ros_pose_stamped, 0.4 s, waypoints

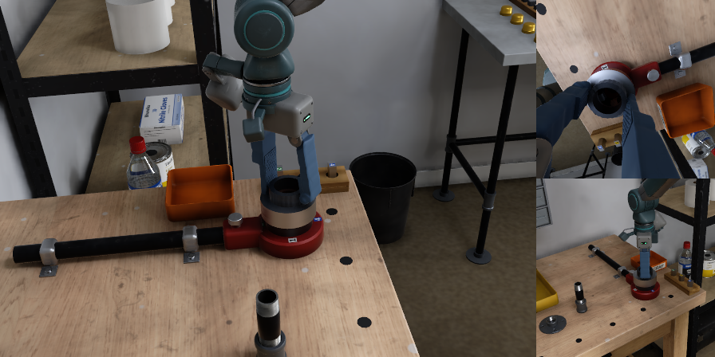R 634 -190 91, 0 0 -100, 62 -78 0, 53. Camera 862 514 594, -25 -79 -55, -94 33 -5
pose: {position: {x: 0.6342, y: -0.1904, z: 0.0907}, orientation: {x: 0.944, y: 0.329, z: -0.001, w: 0.001}}
gripper: {position: 0.0533}

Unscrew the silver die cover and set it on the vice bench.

pose: {position: {x: 0.6444, y: -0.1670, z: 0.0912}, orientation: {x: 0.689, y: 0.725, z: 0.000, w: -0.003}}
gripper: {position: 0.0434}
